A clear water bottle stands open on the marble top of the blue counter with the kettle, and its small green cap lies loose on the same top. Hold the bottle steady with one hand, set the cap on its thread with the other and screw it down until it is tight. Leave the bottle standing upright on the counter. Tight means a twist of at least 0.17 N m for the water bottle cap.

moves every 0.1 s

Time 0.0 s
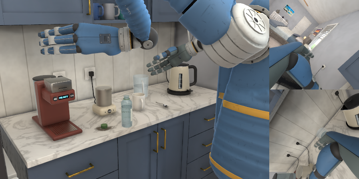C516 R526565617409530471486544589154t526483696i537667699m507668700r478668694e687481595 L433520489420517557559513579154t526517696i537333699m507332700r478331694e478438418

R501498499 L501498499
hold
Li501500500m501500500r500517502
Li503500500m502500500r500566490
Li504500500m503500500r502593454
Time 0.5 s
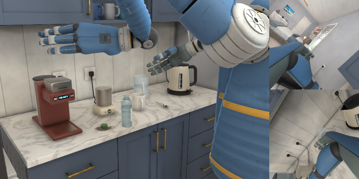C516 R526565617409530470486544589154t526483696i537667699m507668700r478668694e687481595 L433520489420517557559513579154t526517696i539333699m509332700r478379690e478438418

Lm503500500r504578417
L501499498r504535427
hold
hold
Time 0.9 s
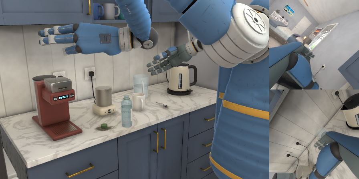C516 R526565617409530470486544589154t526483696i537667699m507668700r478668694e687481595 L433520489420517557559512580154t526518696i541333699m511332700r482435608e478438418

R501499498t500501500i500499500m500499500r500499500 Lt500499500i501502501m500501500
R501500496t500509502i500491501m500491500r500491500 L502502501499501500500t500491502i501513501m500509500r500500499e503500510
R500501493501500501500t500511502i500488501m500488500r500488500 L504506503497502500500t500486502i500515501m500512500e508496517
R499503487t500516501i500486501m500488500r500488500 L507513507494505500500t500486501i500511500m500512500e515493528
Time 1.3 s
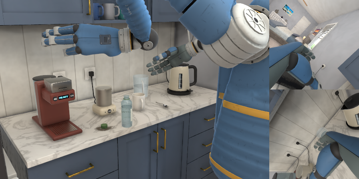C516 R526565616409530471485544589143t527490698i537658700m507660700r478660694e687482595 L433521490420518558560513579142t526511698i542346700m511340700r482435607e479437420

R498506482502501501500i500488500m500488500r500488500 L510520511491507500500i500510499m500512500e522491539
R497509475503501502500t500509499i500489500m500488500r500488500 L512529515488509500500i500511500m500512500e530491552
R495512470504501502500t500511500i500489500m500488500r500488500 L515536518485511500500t500500498i500511500m500512500e536493561
R495514466503500503500t500512500i500489500m500488500r500488500 L517541521483512499500t500497498i500513500m500512500e530502558
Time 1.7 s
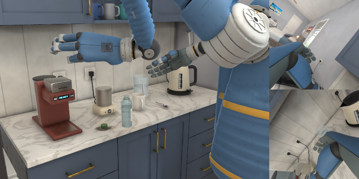C516 R524569608408530473486539591109t527507698i537641700m507643700r478643694e686487596 L437532496428526564569525567117t527501698i542360700m511357700r482435607e488434435

R494514464503500503500t500512500i500489500m500488500r500488500 L518542522482512499500t500490500i500512500m500512500
R494515463503500503500t500499500i500501500m500499500r500494500 L518544523481512499500t500488500i500512500m500512500
R493515462504500503500t500507500i500496500m500498500r500495500 L517544523481513499500t500488500i500505500m500510500
R493515462504500504500t500502500m500496500 L517544523481513499500t500489500i500504500m500505500
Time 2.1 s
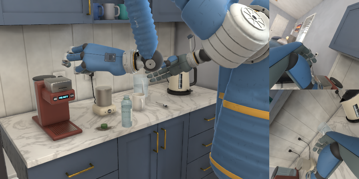C516 R523574597407528475486535592098t527513698i537636700m507637700r478634694e683495598 L443546504437538567577537552091t527489698i542373700m511371700r482435607e493438451

R494515463503500504500i500496500m500495500 L517544523481513499500t500489500m500503500
R494515463503500504500t500501500i500499500m500499500 L519544523481514499500t500499500i500502500m500502500
R494515463503499503500t500515499i500492499m500497499 L519543524482514499500t500490500i500507500m500508499r500500497
R493516463504500503500t500502500i500499500m500498500 L518543524482514499500t500496500i500499500m500501500r499500500
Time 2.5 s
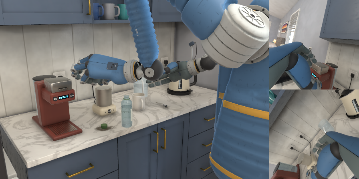C516 R520580584406526477485530594080t527524698i537628699m507631699r478632694e676503600 L450565514449555566585546527074t527478698i542378700m511377699r482435605e497445462

R493515463504500503500t500508500i500495500m500496500 L518544525482514499500t500487499i500504499m500504499r500500498
R492517464504500503500t500494500i500503500m500500501 L518544525481514499500t500501500i500496500m500496501r500500502
R491519466505500504500i500502500m500501500 L518544525481514499500t500502500m500497500
R490522468506500505500 L516542525481513499500
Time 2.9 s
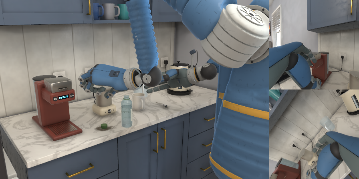C516 R517586572405524479485523596084t527520698i537630700m507631700r478632694e666512600 L457582523460569560587549502075t527475698i542374700m511374699r482435607e501450472

R489524470507500505500 L515541525482513499500i500499500
R488525471508501506500t500499500 L513538526482514499500
R487526473509501506500 L511536526482514500500
R486526473509501506500 L509534526482514500500e509508512
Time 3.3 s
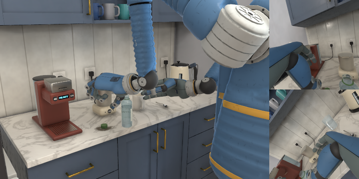C516 R513595563403520483485512598086t527519698i537630700m507631699r478632694e654526597 L461596531469581550585547477077t527476698i542374700m511374699r482435607e506454478

R487525476509501506500 L507531525483513500500e505508509
R489522478507501505500 L506527522485511500500e503507507
R491518481506501505500 L505522518487509500500e504507508
R493513485504501503500e484525489 L504515513491507500500e504506507
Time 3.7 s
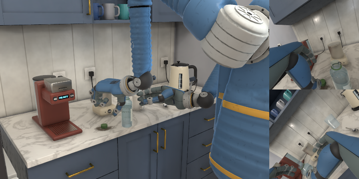C516 R509603557402515486486502599086t527519698i537630700m507631699r478632694e644539593 L463607538475589538581541458077t527476698i542374700m511374699r482435607e508457482

R496508490503501502500 L503508509494505500500
R498504494 L502503504
hold
hold
hold
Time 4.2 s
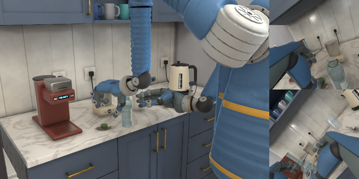C516 R508604555402514486486500599086t527519698i537630700m507631699r478632694e641543591 L464609540476591535580539454077t527476698i542374700m511374699r482435607e509457483

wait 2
R502498499 L501498499
L501497499
hold
R501498499
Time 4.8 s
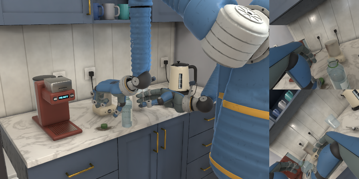C516 R508604555402514486486500599086t527519698i537630700m507631699r478632694e641543591 L464609540476591535580539454077t527476698i542374700m511374699r482435607e509457483

hold
hold
R497501498 L499502500498500498500t500491500i500508500m500508500
R493504497 L497505502495500496500t500488500i500512500m500511500
R486509495 L492511506490500493500t500488500i500512500m500511500
